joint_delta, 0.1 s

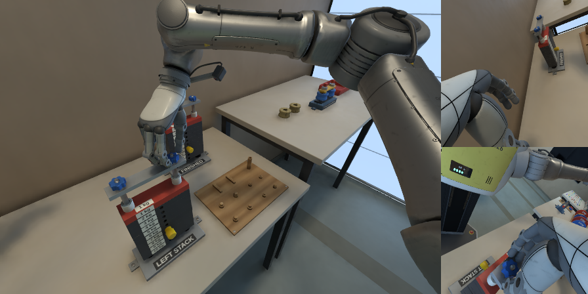R joints 106 43 -74 97 146 -78 -67, 494 29 305, 0 0 -100, -79 61 0, 35, tips 14 25 134, 25 76 135, 7 76 135, -11 43 71. L joints 100 106 -76 119 110 -65 12, 535 419 372, -1 0 -100, -91 42 1, 62, tips 12 -12 134, 26 -90 135, 7 -90 135, -11 -43 71. Torso joints 616. Base. Head -11 36. Camera 141 -14 571, 79 -15 -59, -19 -98 0

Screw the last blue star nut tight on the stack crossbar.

R502501493504501508497501t500500500i500500500m500500500r500500500 L500500500499501500499499t499500500i500500500m500499500r500500500 B500500500
